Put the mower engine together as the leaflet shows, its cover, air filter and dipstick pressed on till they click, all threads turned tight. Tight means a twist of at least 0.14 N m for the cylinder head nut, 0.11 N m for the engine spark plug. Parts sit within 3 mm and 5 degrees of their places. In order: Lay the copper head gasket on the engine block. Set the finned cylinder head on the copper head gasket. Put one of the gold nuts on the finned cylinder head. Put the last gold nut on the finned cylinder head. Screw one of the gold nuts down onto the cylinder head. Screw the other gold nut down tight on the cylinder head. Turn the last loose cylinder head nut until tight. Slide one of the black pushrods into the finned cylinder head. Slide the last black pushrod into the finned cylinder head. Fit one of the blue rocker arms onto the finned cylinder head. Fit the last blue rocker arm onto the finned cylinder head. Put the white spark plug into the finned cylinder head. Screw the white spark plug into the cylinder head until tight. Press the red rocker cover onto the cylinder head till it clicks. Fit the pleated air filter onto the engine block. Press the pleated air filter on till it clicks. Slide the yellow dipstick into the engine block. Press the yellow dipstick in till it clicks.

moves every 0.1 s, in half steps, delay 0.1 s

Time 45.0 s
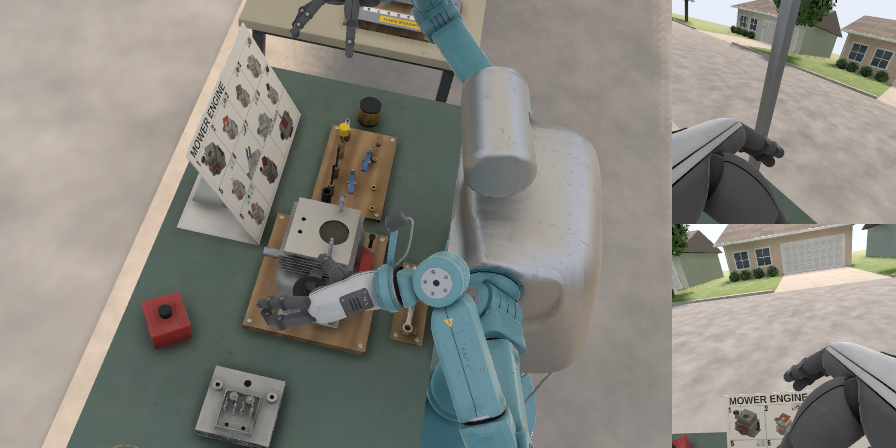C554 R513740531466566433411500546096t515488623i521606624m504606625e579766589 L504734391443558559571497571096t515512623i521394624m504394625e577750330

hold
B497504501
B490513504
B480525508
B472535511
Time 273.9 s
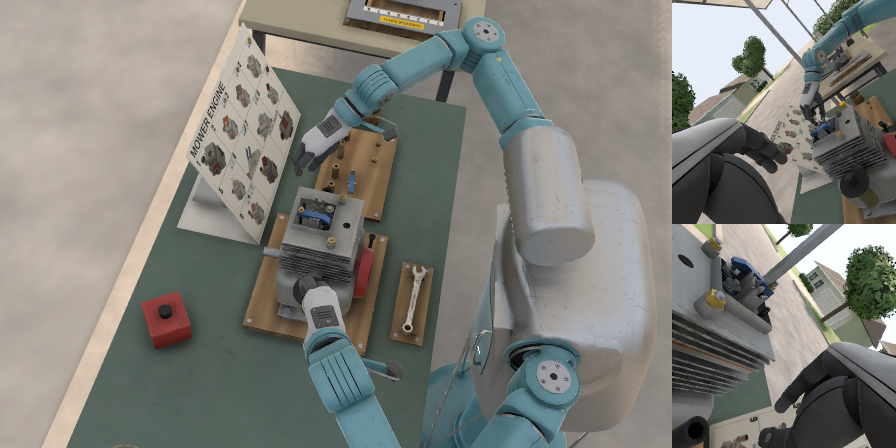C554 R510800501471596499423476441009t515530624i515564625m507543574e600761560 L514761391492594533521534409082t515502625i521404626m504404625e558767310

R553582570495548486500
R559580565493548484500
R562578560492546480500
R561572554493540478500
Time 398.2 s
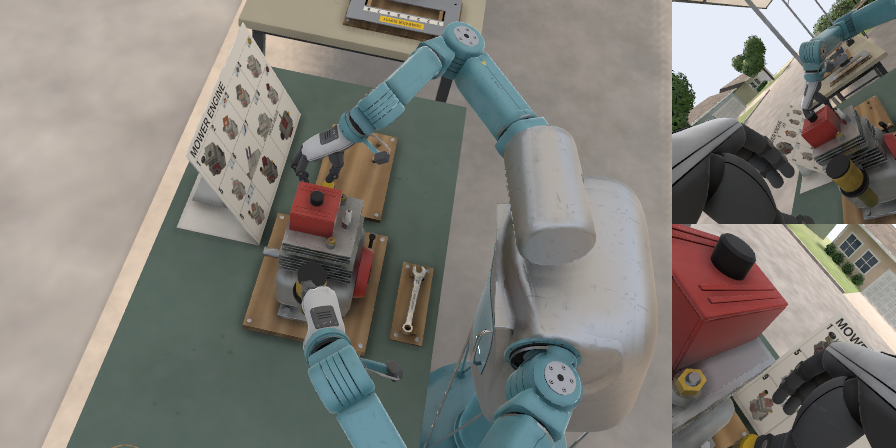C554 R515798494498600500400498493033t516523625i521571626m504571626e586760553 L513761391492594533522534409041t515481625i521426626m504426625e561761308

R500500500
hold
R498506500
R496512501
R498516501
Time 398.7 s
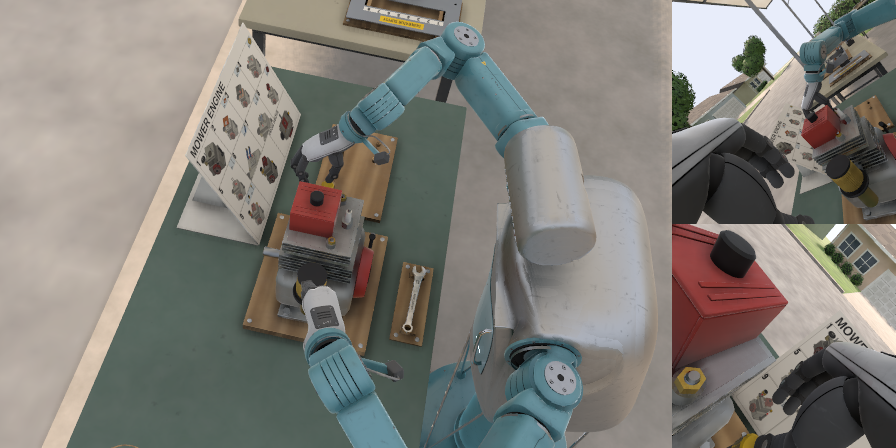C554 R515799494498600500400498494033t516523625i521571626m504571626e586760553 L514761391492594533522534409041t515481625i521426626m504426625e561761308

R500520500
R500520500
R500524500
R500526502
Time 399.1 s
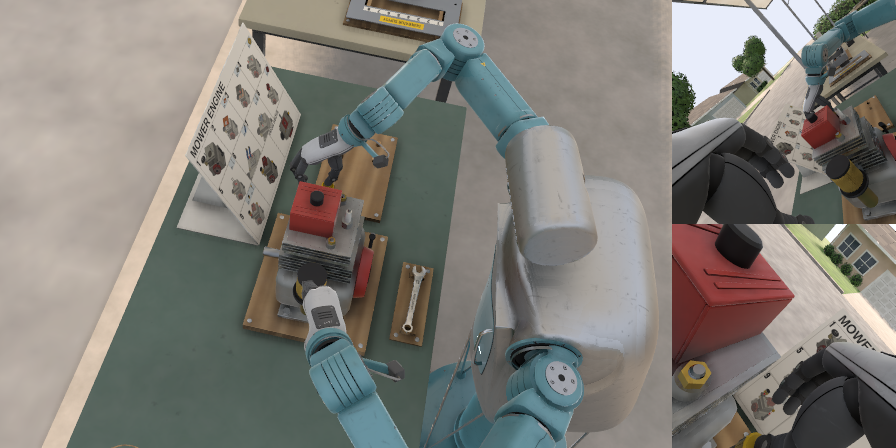C554 R515801494498600500400498494033t515522625i521571626m504571626e586761554 L514760391492594533522534409041t515481625i521426626m504426625e561761308

R500528502t500501500
hold
Rt500501500
R500520502
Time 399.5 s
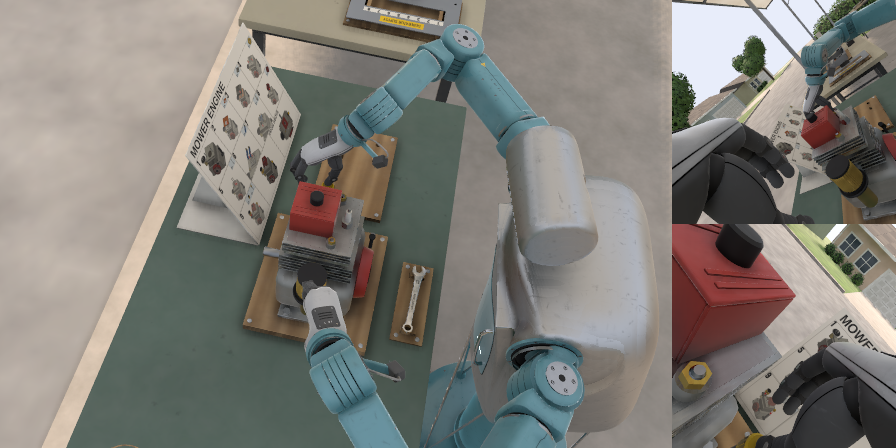C554 R515801494498600500400498493033t514523624i521571626m504571626e585761553 L514760391492594533522534409041t515481625i521426626m504426625e561761308

R500510502t501501500
R499498504
R500486502
R502480500
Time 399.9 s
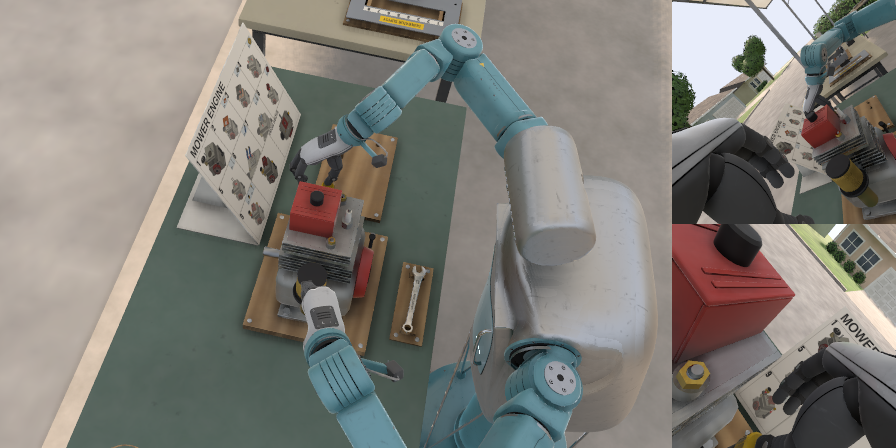C554 R515801495499600500400499494033t515523624i521571626m504571626e585761553 L513761391493594533522534409041t515481625i521426626m504426625e561761308

R504486499
R502494500
R500498500t500499500
hold
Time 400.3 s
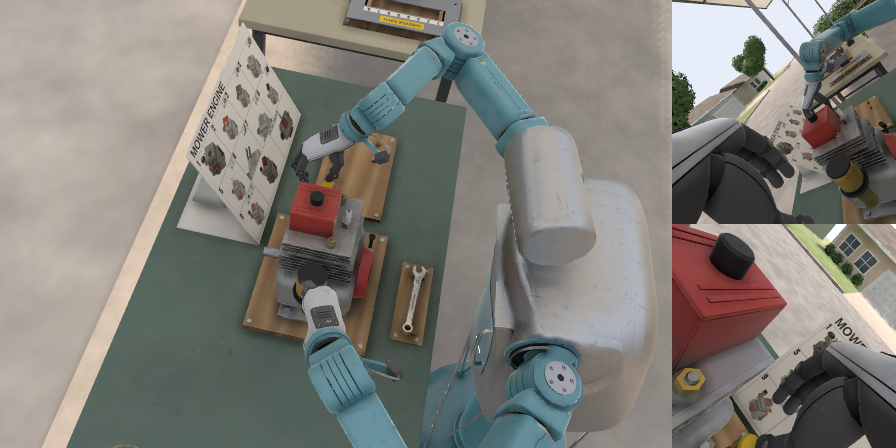C554 R515798494498600500400498494032t515523624i521571626m504571626e586760553 L513760391492594533522534409041t515481625i521426626m504426625e561761308

hold
hold
R508484510498494501500t500497500i500502500m500503499e519492508
R517468523497486505500t500492500i500508500m500508499
R528456537496478509500t500487500i500513500m500514500
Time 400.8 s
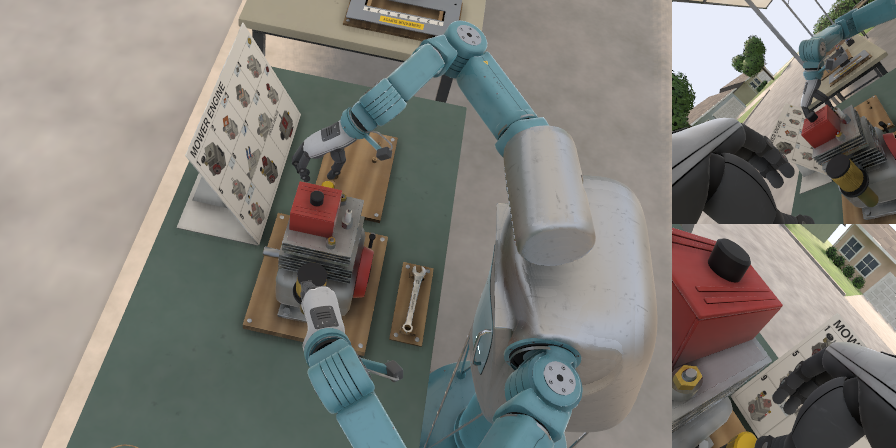C554 R516796496497600499401497490036t515521624i522572626m504572625e587760554 L513761391493594533522534409041t515481625i521426626m504426625e561761308

R536452548493470511500t500484500i500517500m500516500
R539450554493466511500t500482500i500517500m500517500
R540450557493464511500t500482500i500517500m500517500
R542450557493464511500t500483499i500515499m500517500
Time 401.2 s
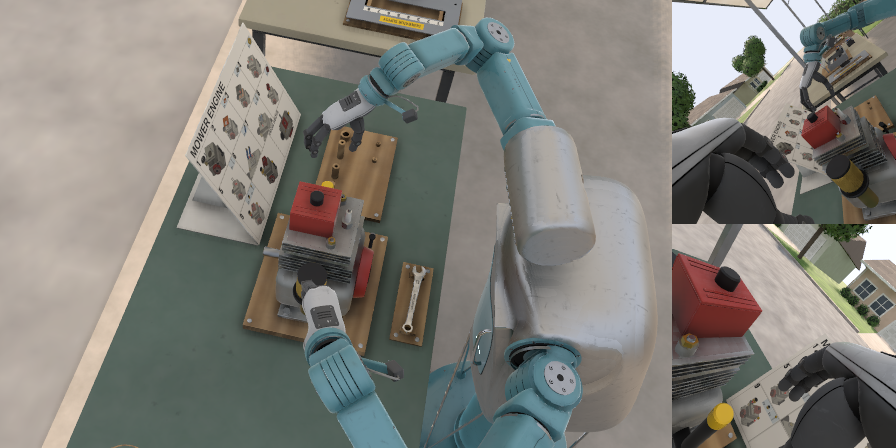C554 R524785506490599493406488469076t515502625i522593626m504592625e603762561 L514760391492594533522534409041t515481625i521426626m504426625e561761308

R542450557495464513500i500510498
R542450557495464513500
R542450557493464511500
R540452557493466511500
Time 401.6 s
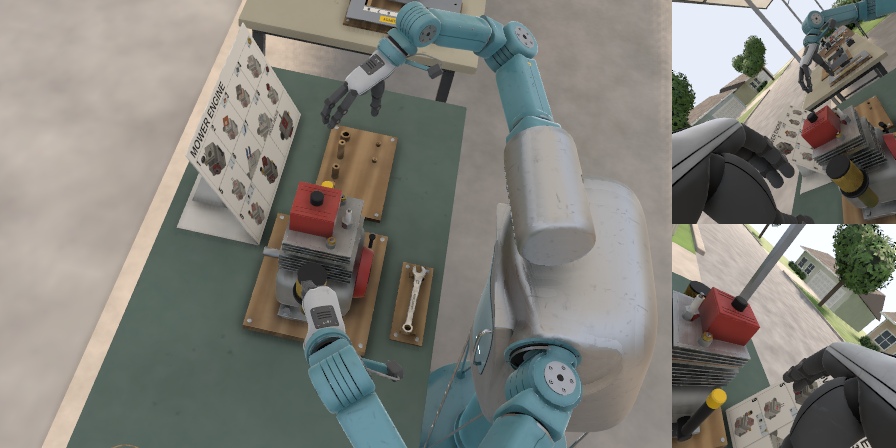C554 R533774518483597485419477446096t515488623i522604625m504606625e617765564 L514760391493594533522534409041t515481625i521426626m504426625e561761308

R539454554495466511500
R534458547496470509500
R528464539496474507500
R521472532497480505500
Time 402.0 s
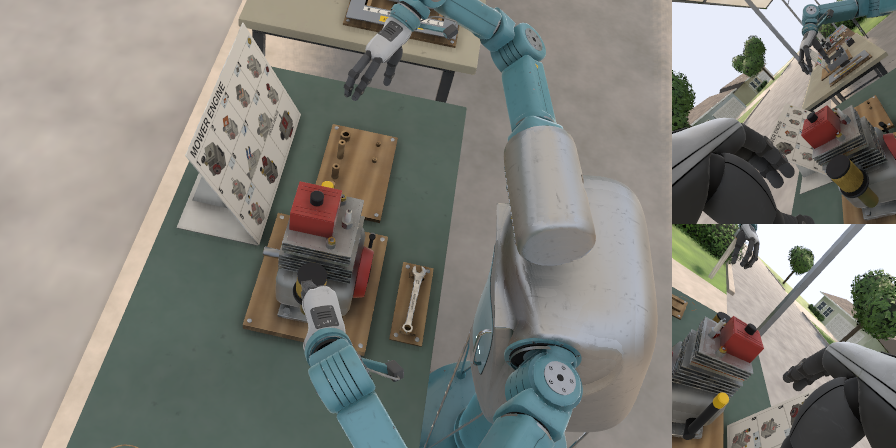C554 R541764529479595476436469430096t515488623i522604625m504606625e622766564 L514760391492594533522534409041t515481625i521426626m504426625e561761308

R517480523497484503500
R509490512500492502500
hold
R500500500500500500500
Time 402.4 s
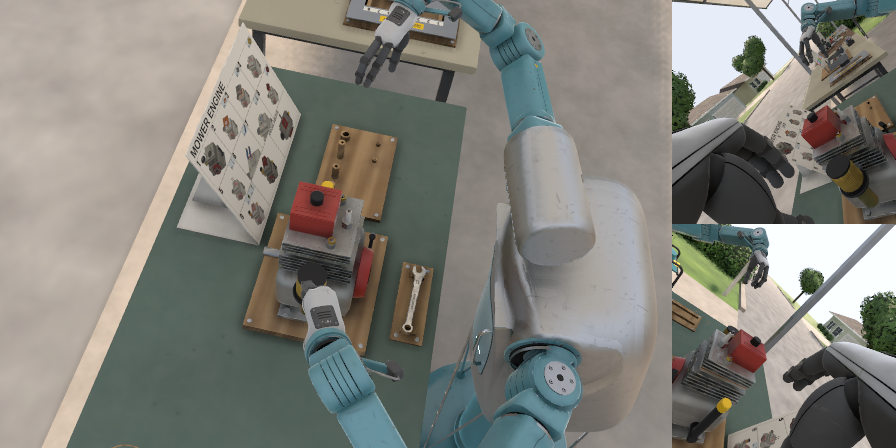C554 R544760533479594473444466425096t515488623i522604625m504606625e621765564 L514761391492594533522534409041t515481625i521426626m504426625e561761308

hold
hold
hold
hold
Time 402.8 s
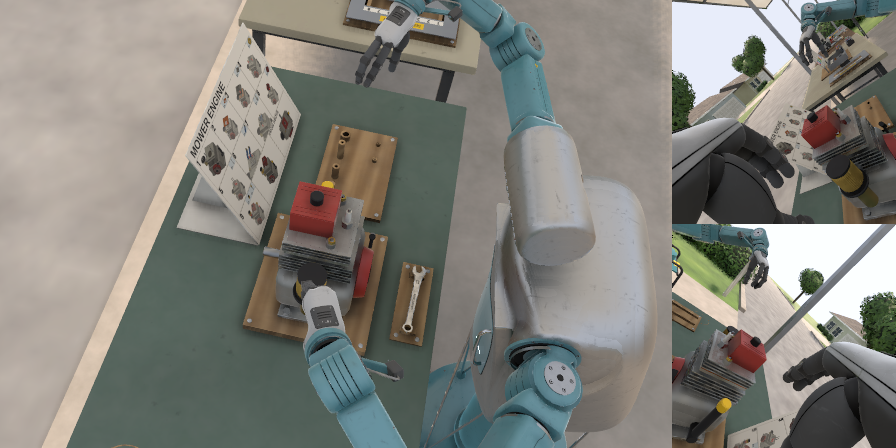C554 R544760533479594473444466425096t515488623i522604625m504606625e621765564 L513760391492594533522534409041t515481625i521426626m504426625e561761308

hold
hold
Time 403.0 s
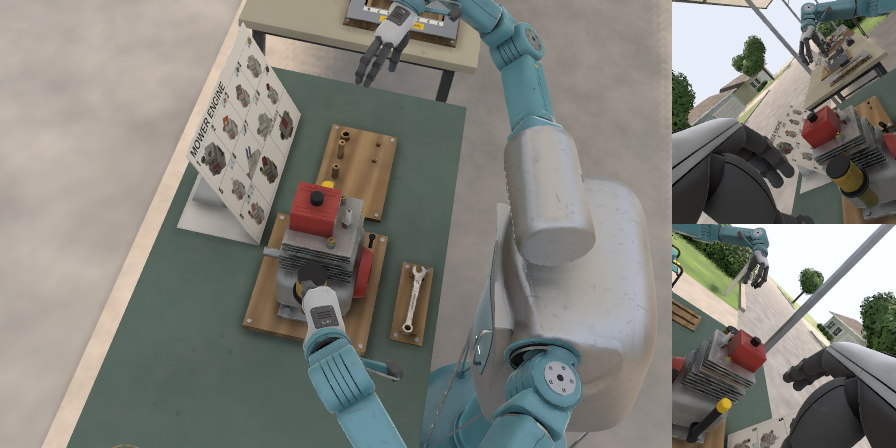C554 R544760533479594473444466425096t515488623i522604625m504606625e621765564 L513760391492594533522534409041t515481625i521426626m504426625e561761308

hold
hold
hold
hold
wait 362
done
